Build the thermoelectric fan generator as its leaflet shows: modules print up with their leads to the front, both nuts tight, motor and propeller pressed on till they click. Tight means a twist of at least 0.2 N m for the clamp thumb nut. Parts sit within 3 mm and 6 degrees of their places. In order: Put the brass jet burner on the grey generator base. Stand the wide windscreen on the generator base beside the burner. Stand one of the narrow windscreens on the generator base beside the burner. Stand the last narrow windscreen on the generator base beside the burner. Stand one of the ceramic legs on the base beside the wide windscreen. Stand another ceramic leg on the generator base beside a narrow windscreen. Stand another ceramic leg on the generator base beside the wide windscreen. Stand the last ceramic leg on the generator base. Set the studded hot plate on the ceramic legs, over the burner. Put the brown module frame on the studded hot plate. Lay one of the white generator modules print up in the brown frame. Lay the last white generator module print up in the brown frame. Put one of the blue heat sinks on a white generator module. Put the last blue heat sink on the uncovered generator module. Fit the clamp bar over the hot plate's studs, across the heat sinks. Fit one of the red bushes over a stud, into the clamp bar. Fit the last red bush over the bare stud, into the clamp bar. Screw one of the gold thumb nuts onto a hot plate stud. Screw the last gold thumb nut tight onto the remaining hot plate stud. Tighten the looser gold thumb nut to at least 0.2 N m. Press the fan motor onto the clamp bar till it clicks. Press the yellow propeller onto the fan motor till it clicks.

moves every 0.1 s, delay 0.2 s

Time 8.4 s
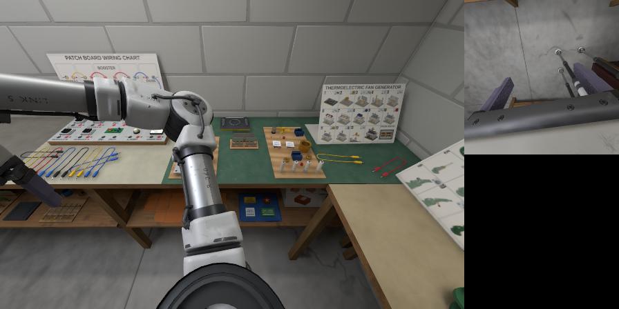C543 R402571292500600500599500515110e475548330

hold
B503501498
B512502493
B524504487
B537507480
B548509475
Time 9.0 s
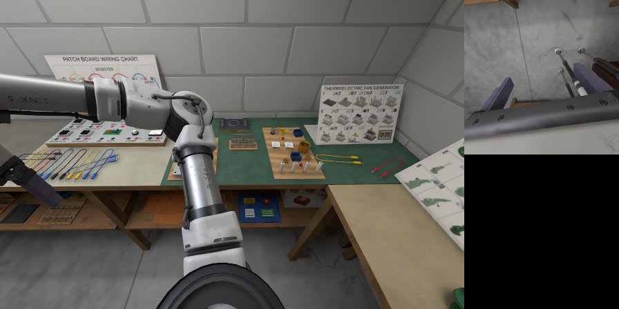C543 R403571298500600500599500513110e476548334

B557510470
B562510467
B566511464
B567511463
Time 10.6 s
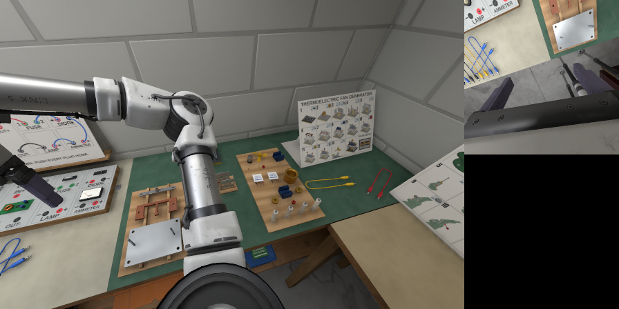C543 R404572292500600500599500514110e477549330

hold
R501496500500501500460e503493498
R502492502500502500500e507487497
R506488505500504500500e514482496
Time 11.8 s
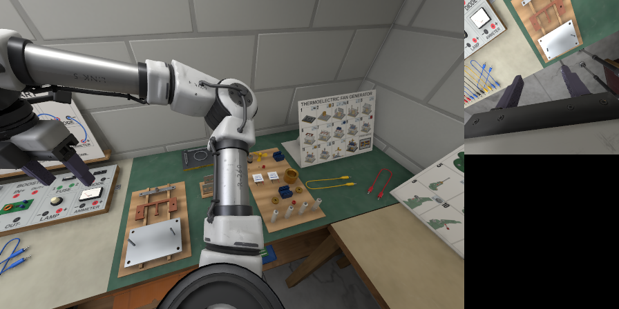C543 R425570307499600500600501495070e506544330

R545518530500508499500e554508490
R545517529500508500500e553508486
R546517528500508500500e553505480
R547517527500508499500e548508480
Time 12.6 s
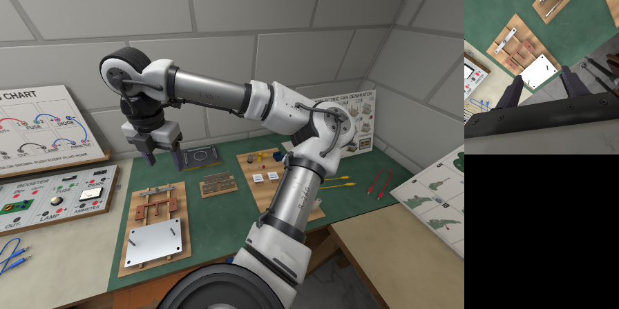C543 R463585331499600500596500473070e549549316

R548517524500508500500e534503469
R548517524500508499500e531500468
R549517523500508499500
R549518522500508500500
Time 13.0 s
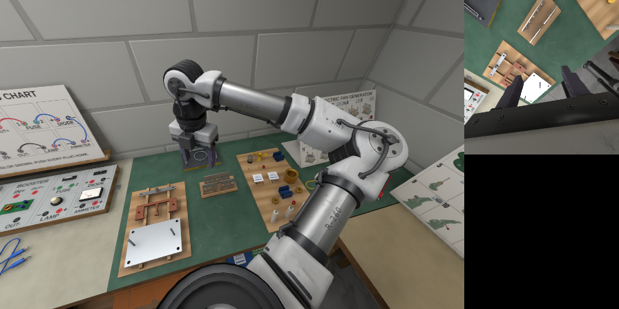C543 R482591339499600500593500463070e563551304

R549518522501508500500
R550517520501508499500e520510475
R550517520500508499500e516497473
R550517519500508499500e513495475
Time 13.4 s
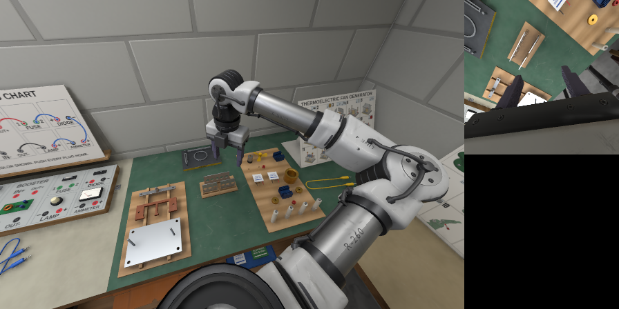C543 R505600349500600500587500451070e572557294

R550517519500508500500
R551517518501508500500
R551518518501508500500
R551518517500508499500
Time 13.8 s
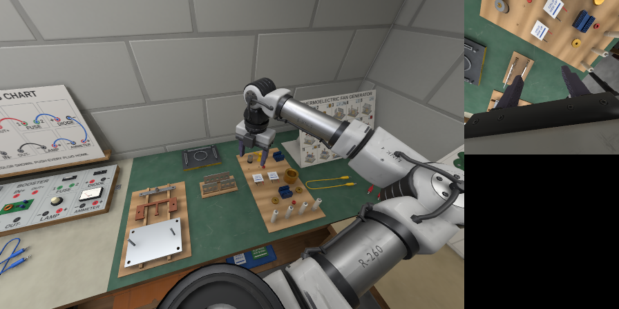C543 R525607357499600500581500442070e578559285

R551518516500508499500
R551520515500508500500
R549521514501508500500
R544523511501508500500
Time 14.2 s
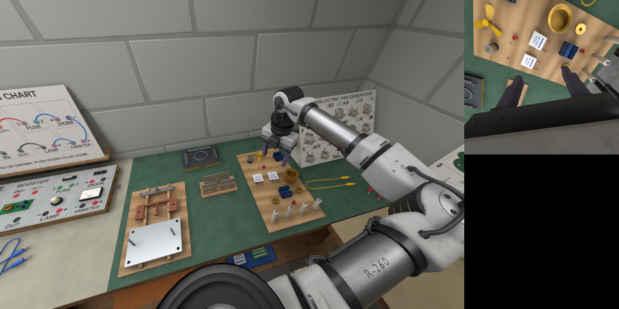C543 R549616364499600499573500432070e581565281

R536523509501508499500
R526522507500507499500
R517519505500506499500
R510516503500505500500
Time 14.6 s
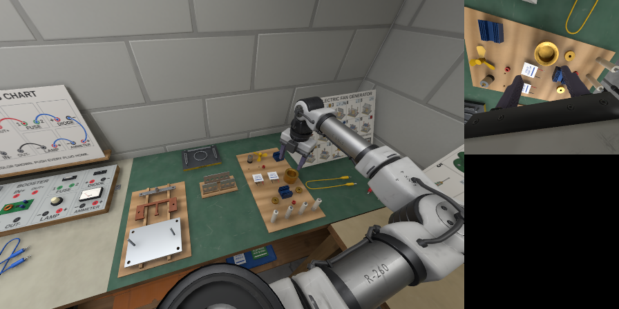C543 R563625367500600500566500424070e582570279

R505514501500504500500
R503510501
R501507501
hold
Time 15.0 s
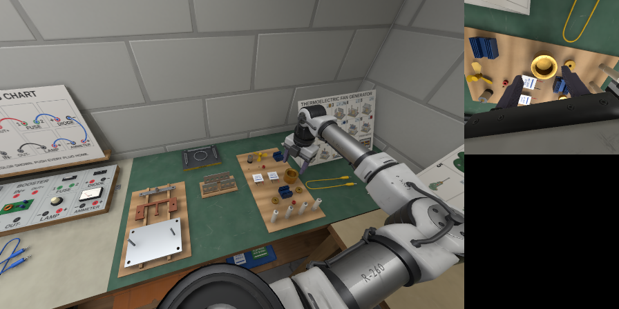C543 R565630367500600500562500422070e583572280

hold
hold
R500507498
R500513497
R500518496
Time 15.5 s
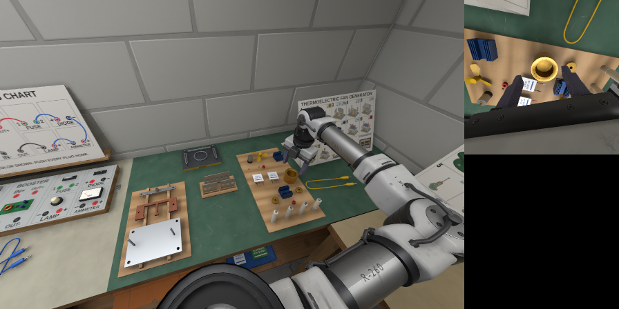C543 R565631367500600500562500422070e583573279

R501518496
R501516498
R500514499
R499510500
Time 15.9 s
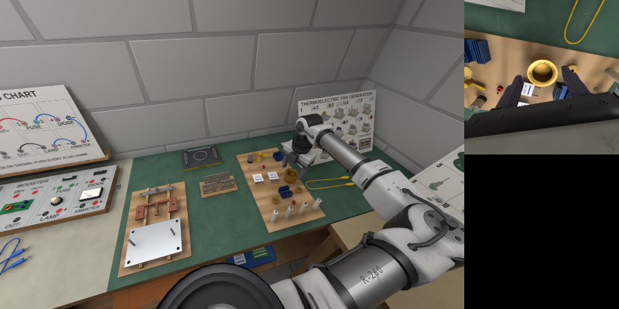C543 R565639366500600500562500422070e583577278

R500507500
hold
hold
hold
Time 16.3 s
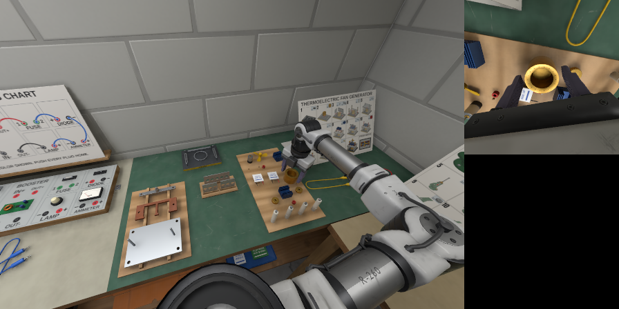C543 R565642366500600500562500422070e583578278

R500500500500500500475
hold
hold
hold
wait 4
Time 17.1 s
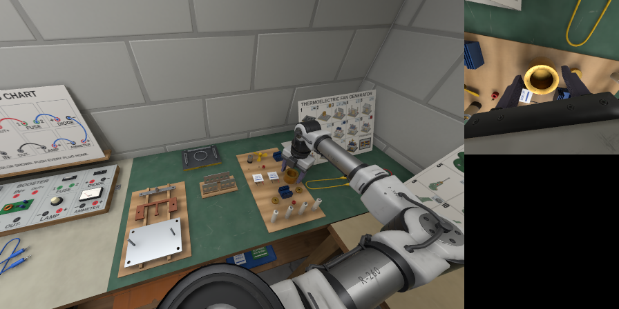C543 R565642366500600500562500422057e583578278

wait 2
R500496500
R499491500
R497484501500502500500
R494480502500504500500
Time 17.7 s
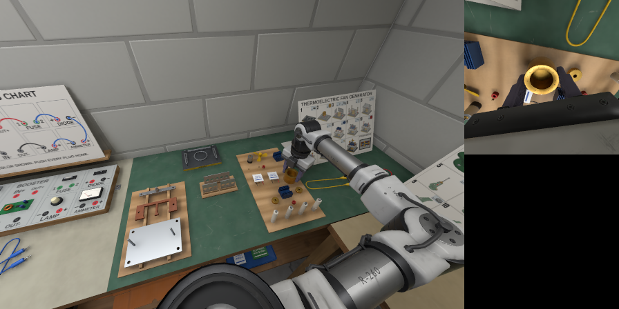C543 R565641366500600500562500422054e583577278

R486476504500506500500
R477473507500507500500
R464474512500508500500
R454478516500509500500
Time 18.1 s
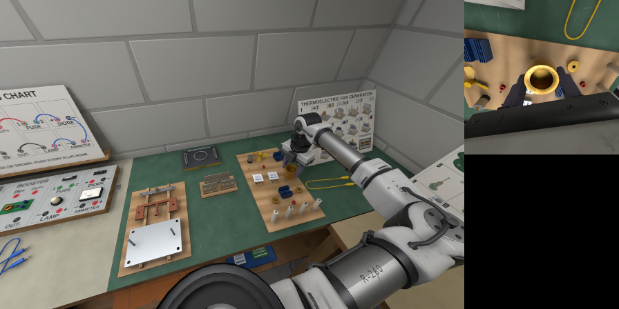C543 R559631368500600500556500417054e582572281

R447484518500509500500
R445489518500509500500
R445493519500509500500
R444495519500509501500
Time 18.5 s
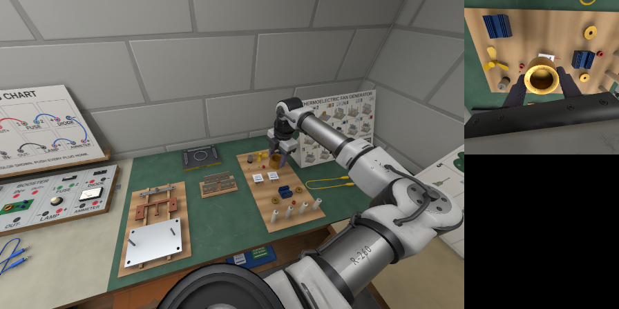C543 R542625374500600500546500411054e576568293

R444497519500509501500
R444499519501509500500
R445499519501509500500
R444499519501509500500
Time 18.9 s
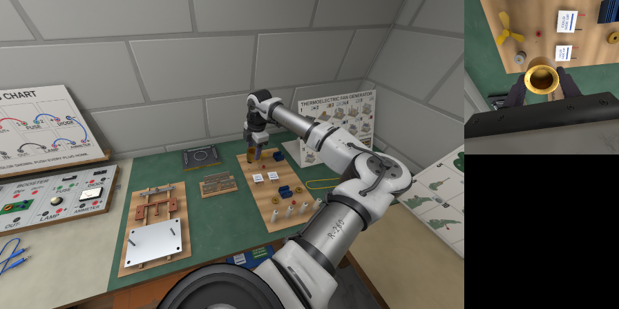C543 R519623382500600499534500406054e565566308

R444499519500509500500
R444499519500509500500
R444501519501509500500
R445503518501509500500
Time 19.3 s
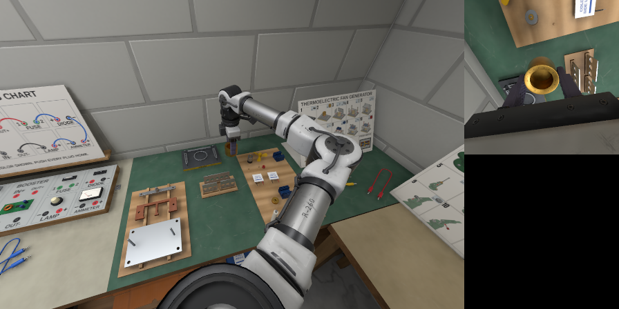C543 R496623390500600499521499402054e549566321

R449506517501509501500
R454509516500509501500
R464512512500508500500
R474514508501507500500
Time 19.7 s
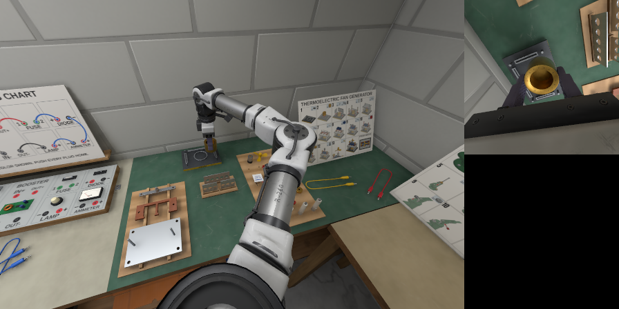C543 R474624398500600500508500400054e531567331

R486514505501506500500
R493513503500505500500
R496511502
R498508501
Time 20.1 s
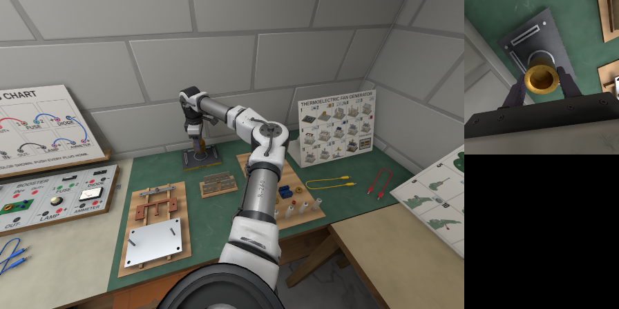C543 R463629400500600500500500400054e523569333

R500504500
hold
hold
hold
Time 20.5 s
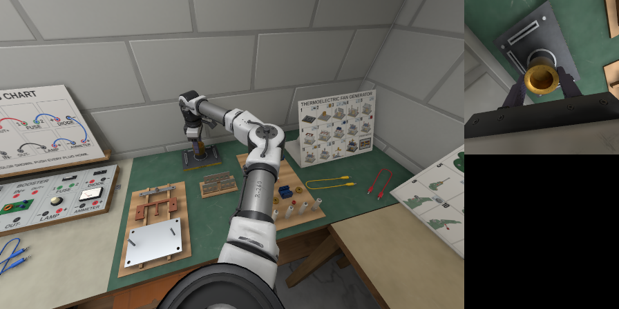C543 R462632400500600500498500400054e522570333

hold
R501502500
R501504500
R501506500
R500506500
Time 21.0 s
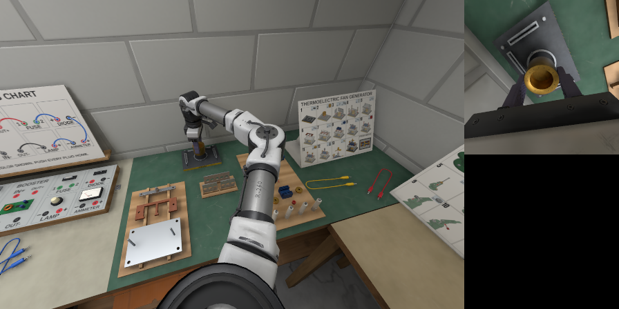C543 R464634401500600500497500400054e523572334

R500506500
R501505500
R501505500
R501506500
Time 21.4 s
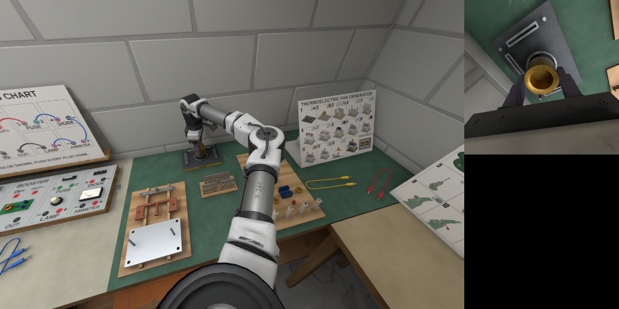C543 R464636401500600500497500400054e523573334

R500506499
R500506499
R500506500
R500506500
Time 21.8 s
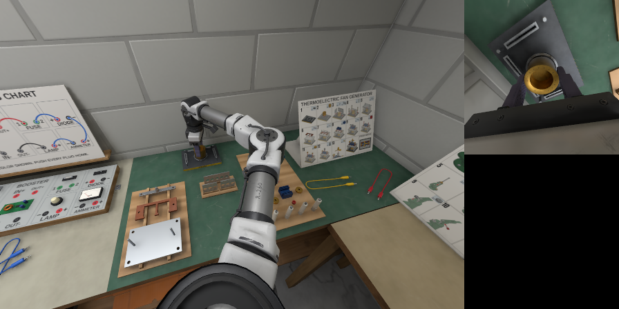C543 R464639401500600500497500400054e524574334

R500505500
hold
hold
R500502500500500500540
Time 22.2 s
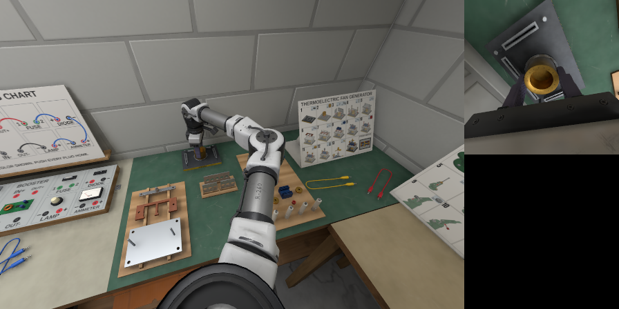C543 R464640401500600500497500400054e524575334

R500502500500500500540
R500502500500500500540
R500501500500500500540
R500500500501500500538
hold
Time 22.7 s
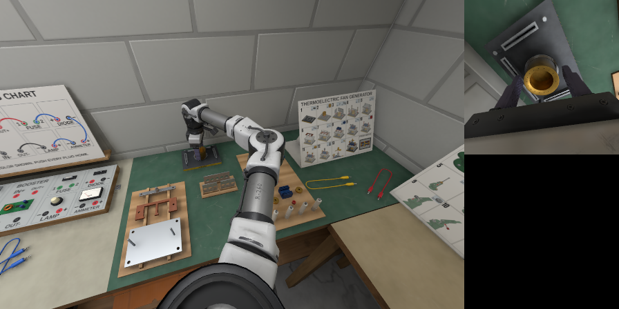C543 R464641401500600500497500400094e524575334

R500500500500500500500
hold
hold
hold
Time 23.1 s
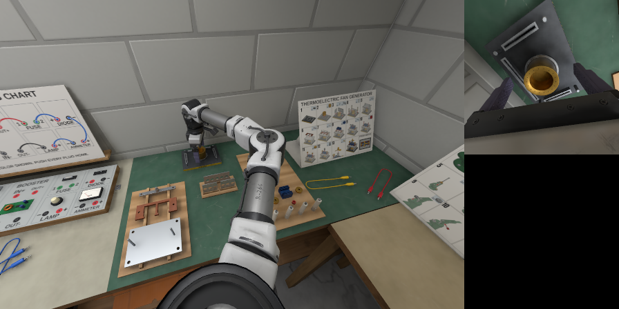C543 R464641401500600500497500400110e524575334

R500496500
R500491500
R500485500
R501481499
R502474497500501501500
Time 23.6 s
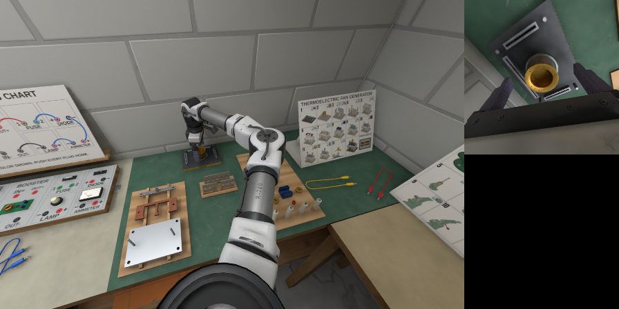C543 R464638401500600500497500400110e524573334

R504469493500503502500e513488494
R509471483501506504500e525491491
R513477475501510507500e539494484
R516484470501515510500
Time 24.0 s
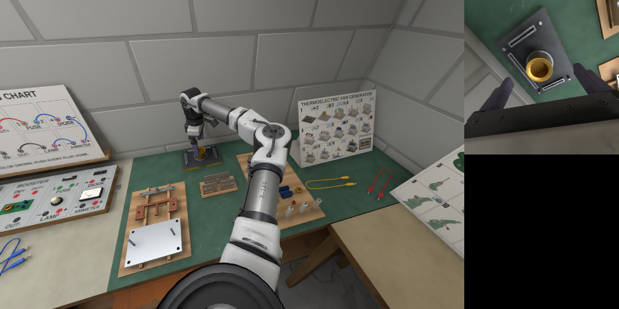C543 R466626398497600501493501400110e530569332

R516489468501519512500
R517494467503521514500
R517496467504522514500
R518497467505522514500
